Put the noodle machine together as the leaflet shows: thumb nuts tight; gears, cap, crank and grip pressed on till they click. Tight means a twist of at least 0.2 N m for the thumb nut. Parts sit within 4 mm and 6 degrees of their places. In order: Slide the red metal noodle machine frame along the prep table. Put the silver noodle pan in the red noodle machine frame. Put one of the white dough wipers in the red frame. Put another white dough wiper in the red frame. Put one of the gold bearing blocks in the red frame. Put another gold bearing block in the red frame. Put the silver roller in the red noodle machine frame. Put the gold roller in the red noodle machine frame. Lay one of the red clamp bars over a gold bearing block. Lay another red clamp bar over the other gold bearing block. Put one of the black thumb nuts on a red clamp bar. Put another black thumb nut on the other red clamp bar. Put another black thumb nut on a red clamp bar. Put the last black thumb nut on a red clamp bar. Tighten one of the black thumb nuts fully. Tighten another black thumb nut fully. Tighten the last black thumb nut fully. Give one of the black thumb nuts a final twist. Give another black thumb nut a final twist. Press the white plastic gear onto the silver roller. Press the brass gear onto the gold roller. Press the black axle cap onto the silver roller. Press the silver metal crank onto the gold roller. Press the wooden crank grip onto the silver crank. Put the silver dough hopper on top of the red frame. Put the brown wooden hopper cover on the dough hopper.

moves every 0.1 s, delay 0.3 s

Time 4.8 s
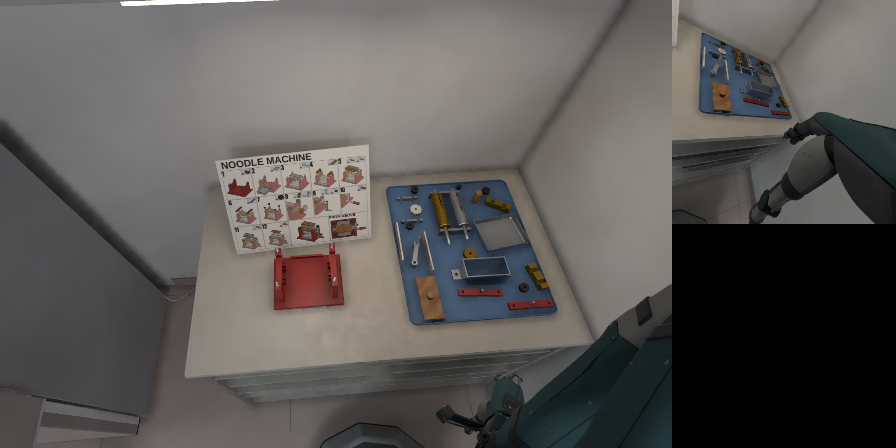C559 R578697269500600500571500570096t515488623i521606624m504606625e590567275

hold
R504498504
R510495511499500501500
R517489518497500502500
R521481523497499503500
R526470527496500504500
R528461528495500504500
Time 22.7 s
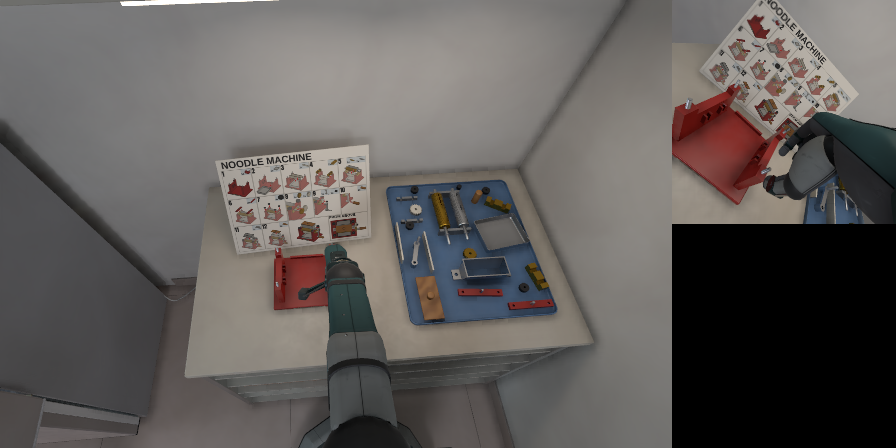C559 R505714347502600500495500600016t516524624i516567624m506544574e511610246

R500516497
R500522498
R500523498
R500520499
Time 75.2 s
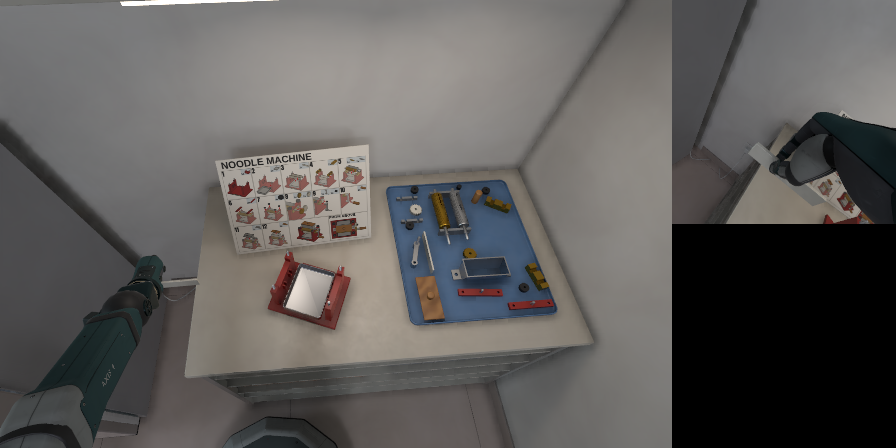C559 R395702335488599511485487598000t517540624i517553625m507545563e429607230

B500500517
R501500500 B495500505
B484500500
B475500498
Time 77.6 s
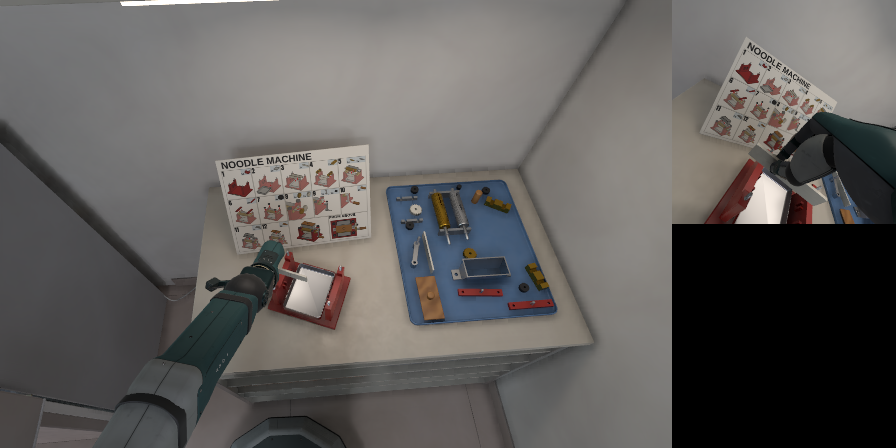C559 R480702345496599516540487591000t516540624i516553625m507545563e451607238

B500500428
R500500500 B500500434
B500500441
B500500448
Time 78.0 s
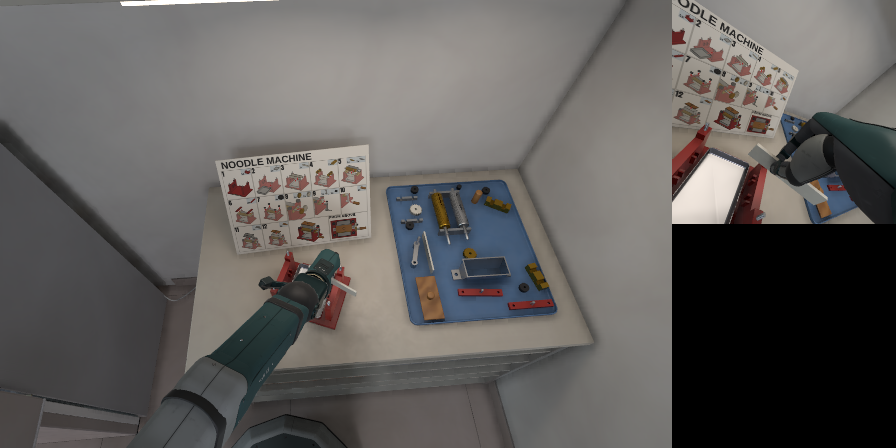C559 R505702339499599517557487581000t516540624i516553625m507545563e457607239

R500500500 B500500456
B500500465
B500500474
R500500500 B500500483
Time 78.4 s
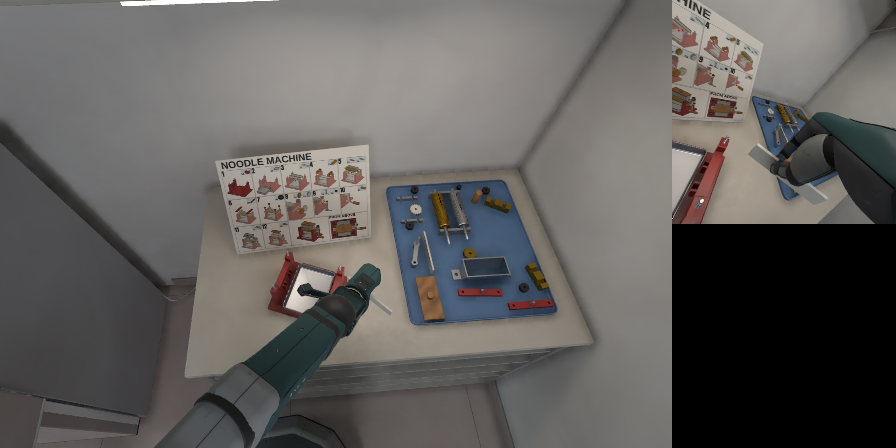C559 R524702330502599517569487571000t516540624i516553625m507545563e461607239

R499500500
hold
hold
hold
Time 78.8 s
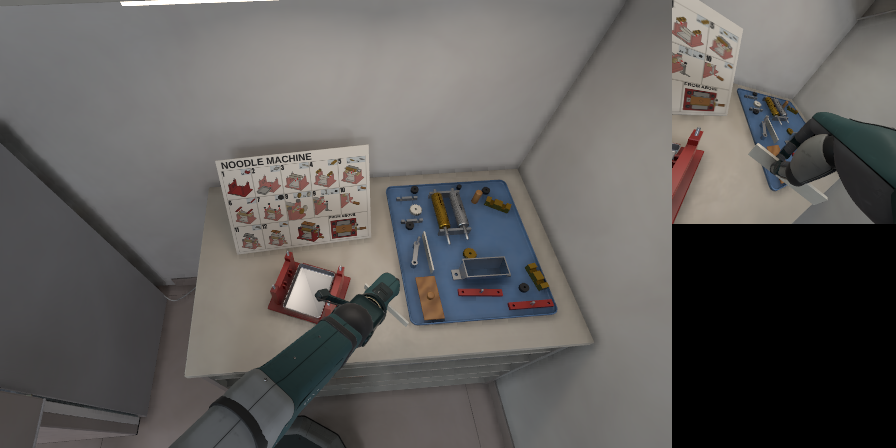C559 R531702326503599517573487568000t516540624i516553625m507545563e463607239

hold
R493500506500498500500
R485501513499495500500
R476502521499493500500
R469503525500491500500
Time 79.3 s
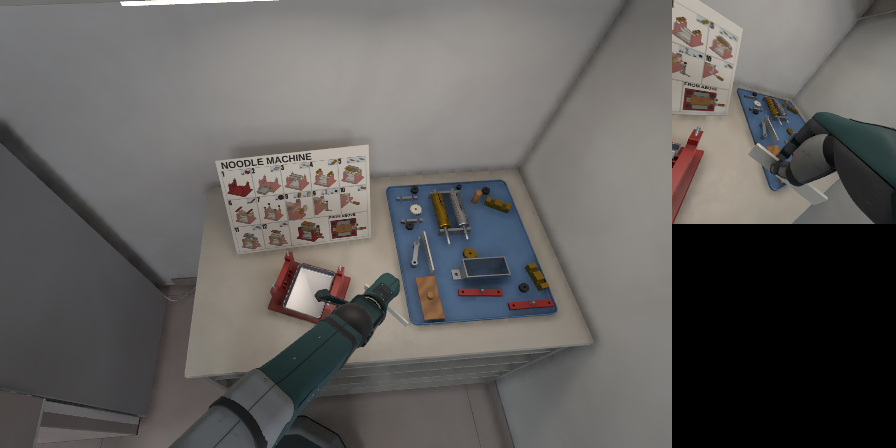C559 R530702326503599517572487568000t516540624i516553625m507545563e463607239

R460505530500489500500
R453507533499487500500
R447510534499485500500
R443513533499485500500
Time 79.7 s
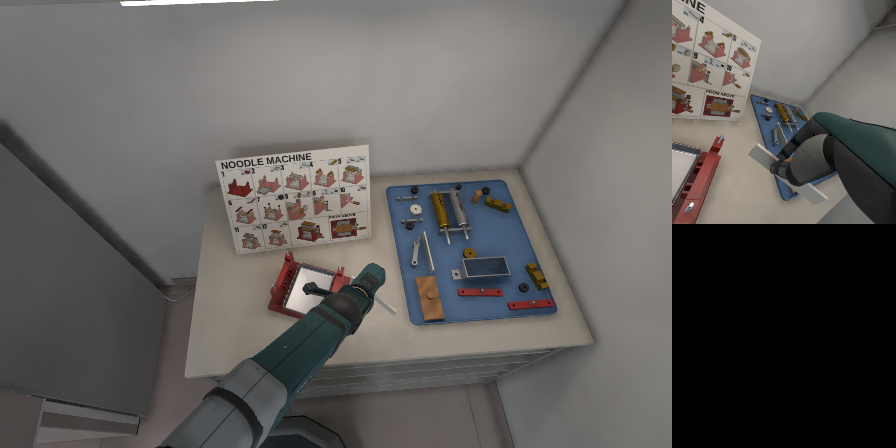C559 R520703335501599516564487576000t516540624i516553625m507545563e462608242

R445516528500487500500
R450519522500489500500
R461522516500491500500
R471523511500494500500
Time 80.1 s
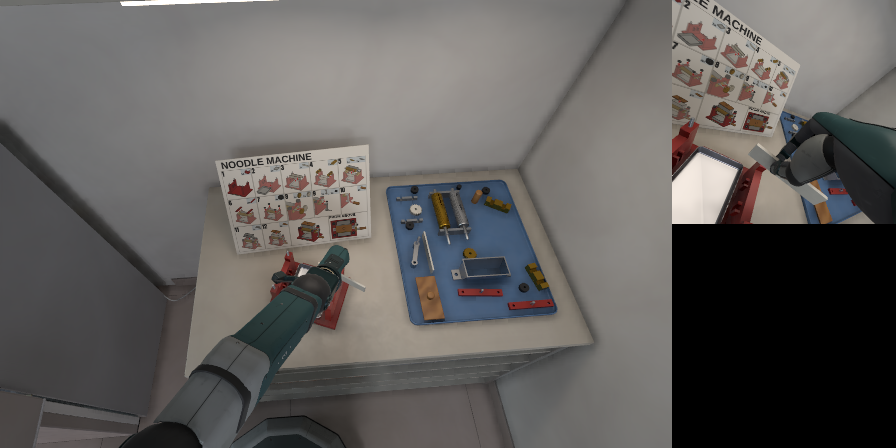C559 R499708348499599514548488587000t516540624i516553625m507545563e460609248

R483522506500497500500
R492518502
R497511501500500500500
hold
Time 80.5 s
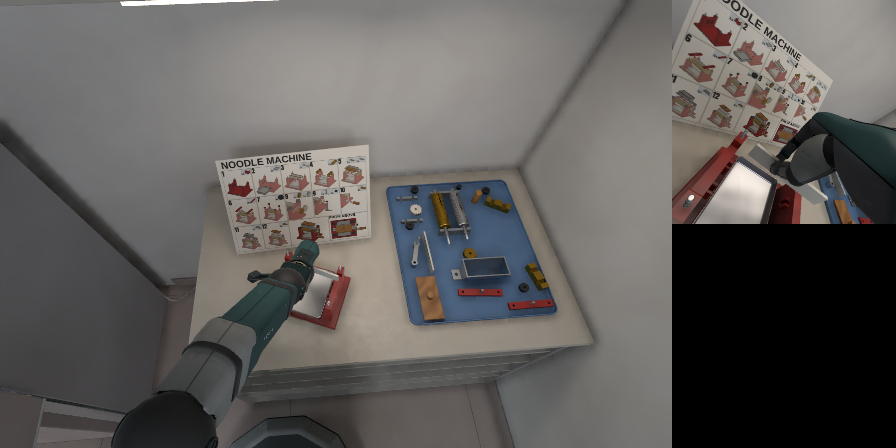C559 R485717354497599514537488592000t516540624i516553625m507545563e460611255

R499500500500500500500
hold
hold
hold
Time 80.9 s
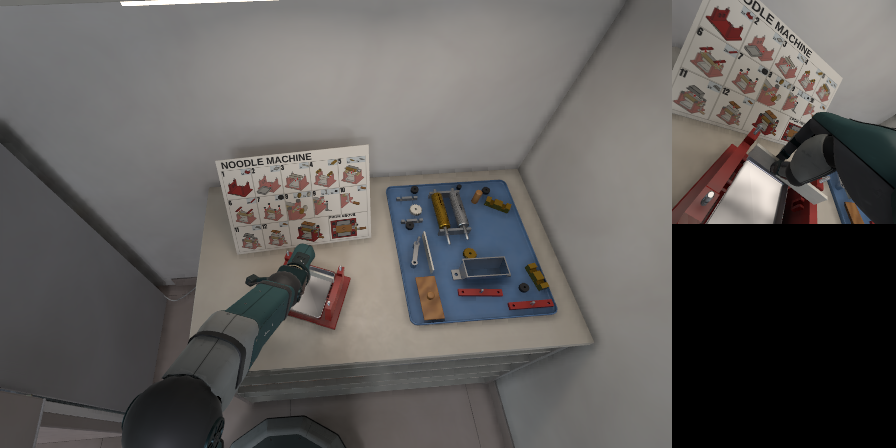C559 R484721354497599513537489592000t516540624i516553625m507545563e460612257

R508497498500502500500
R518492495500504500500
R528488492500506500500
R535486489500508500500
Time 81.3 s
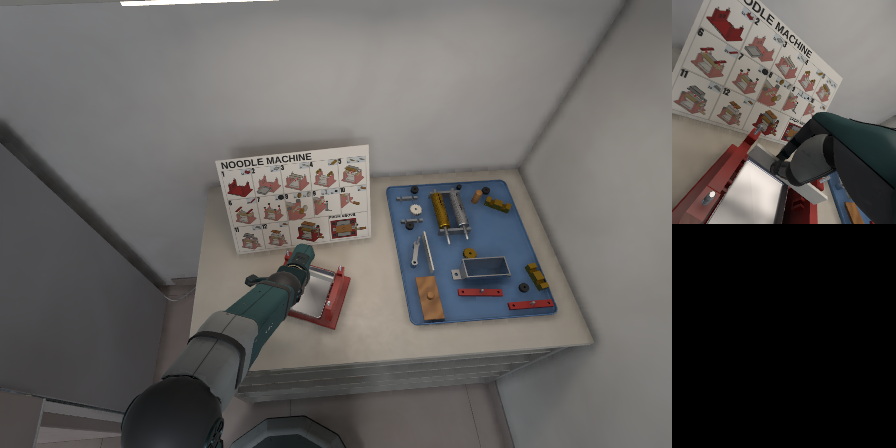C559 R486720354497599514538489592000t516540624i516553625m507545563e460612257

R540483486500509500500
R541483483500509500500
R537485484500508500500
R530488486500506500500
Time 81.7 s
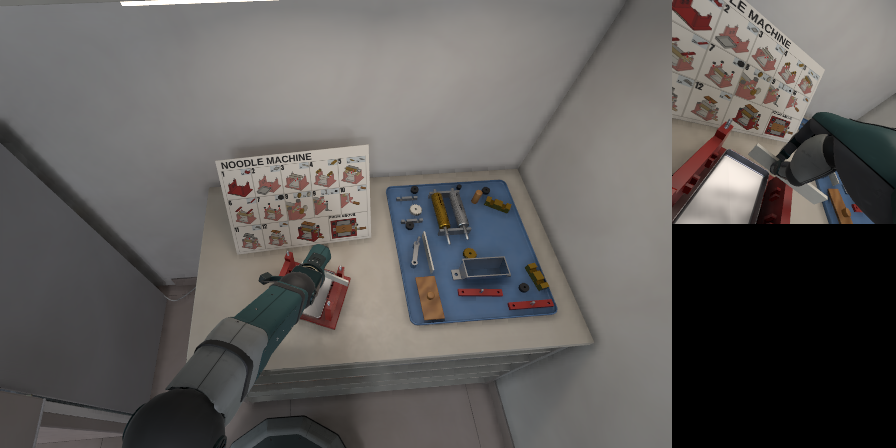C559 R498715350498599514547489588000t516540624i516553625m507545563e462611252

R518493492499503499500
hold
R502499499500501500500
hold
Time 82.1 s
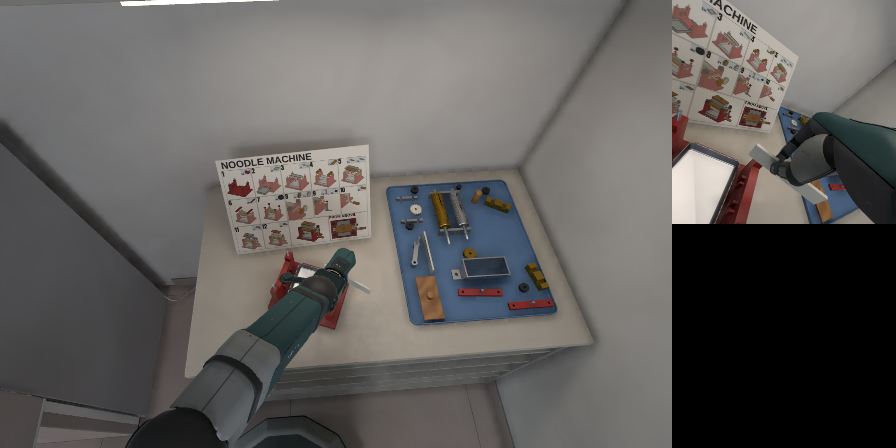C559 R509710345499599514555489583000t516540624i516553625m507545563e463609249

hold
hold
B500500504
B500500512
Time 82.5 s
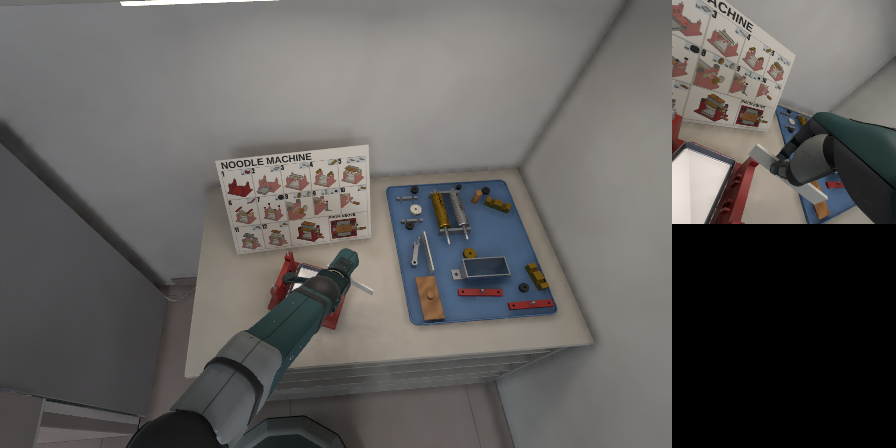C559 R510710344499599514555489583000t516540624i516553625m507545563e464609248

B500500523
R499500500 B500500533
B500500542
R499500500500499499500 B500500550
B500500557
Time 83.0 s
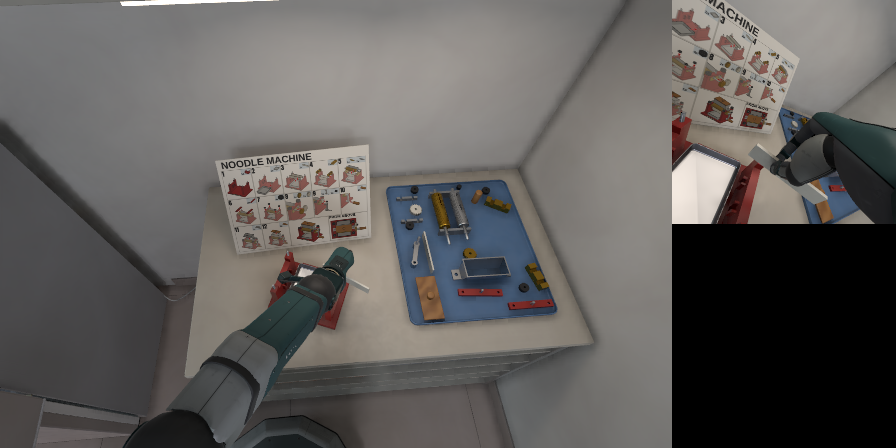C559 R504710347499599514552489585000t516540624i516553625m507545563e461609249

R499500500500500500500 B500500564
B500500570
B500500575
B500500579
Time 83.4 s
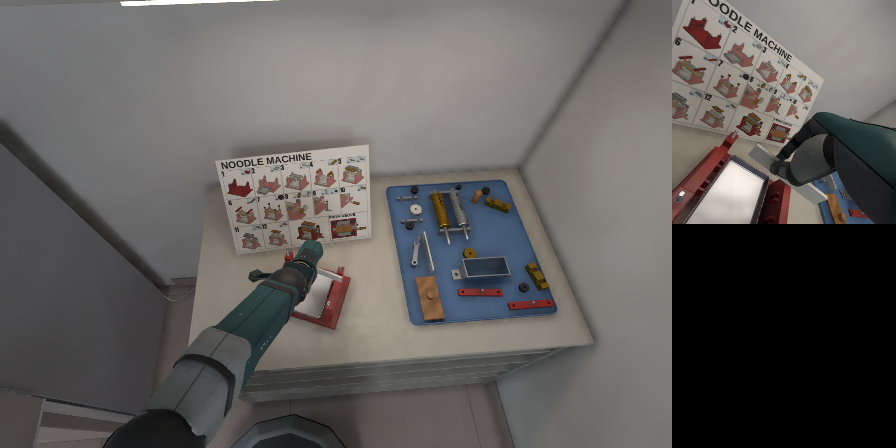C559 R483710352497599514537488592000t516540624i516553625m507545563e455609249

B500500582
B500500585
B500500585
R499499500 B500500585
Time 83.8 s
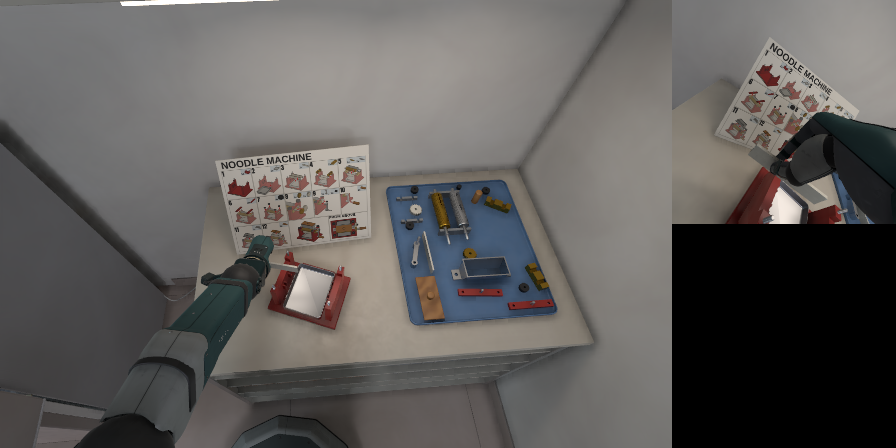C559 R452710354494599512517489598000t516540624i516553625m507545563e447609247

B500500584
B500500581
R500500500 B500500578
B500500573
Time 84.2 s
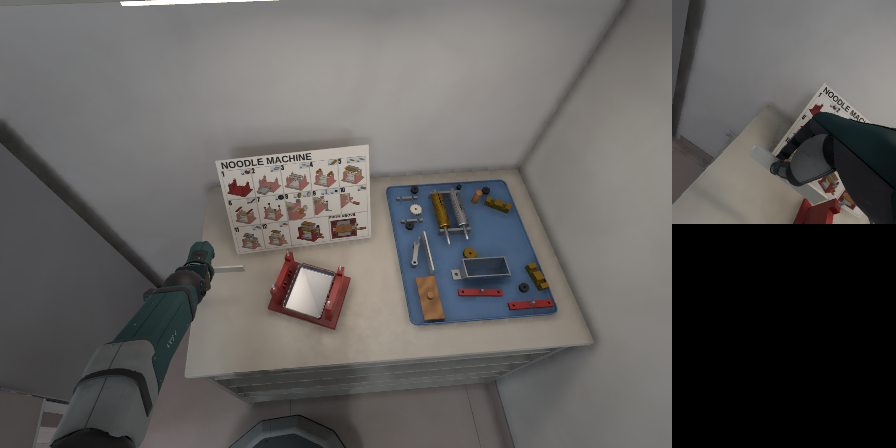C559 R417710348491599511492489599000t516540624i516553625m507545563e439609243

B500500568
R500500500 B500500561
B500500553
B500500545
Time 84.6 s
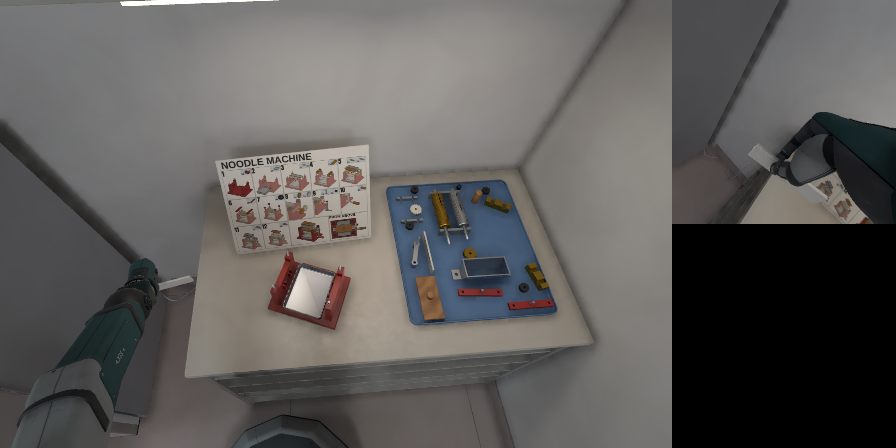C559 R388710335489599508471489595000t516540624i516553625m507545563e433609238

R500500500 B500500537
R500500501 B500500528
B500500518
R501500501 B500500508
